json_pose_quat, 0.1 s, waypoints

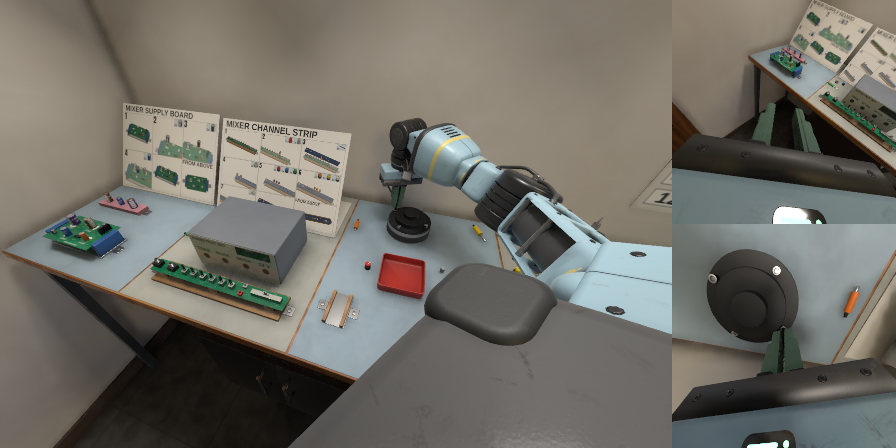R 529 -609 81, 0 -1 -100, 54 84 -1, 4. L 551 350 263, 85 -34 -41, -37 -93 0, 25. Base. Head -40 40. Camera 153 -55 534, 59 -49 -64, -64 -76 0
{"right": {"position": [0.529, -0.609, 0.081], "rotation": [0.002, 0.284, 0.959, -0.004], "gripper": 0.004}, "left": {"position": [0.551, 0.350, 0.263], "rotation": [0.101, 0.825, -0.160, 0.532], "gripper": 0.025}, "base": [0.000, 0.000, 0.000], "head": [-0.700, 0.696]}

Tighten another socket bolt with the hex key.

{"right": {"position": [0.528, -0.610, 0.081], "rotation": [-0.001, 0.500, 0.866, -0.008], "gripper": 0.000}, "left": {"rotation": [0.103, 0.825, -0.156, 0.533]}, "head": [-0.697, 0.697]}
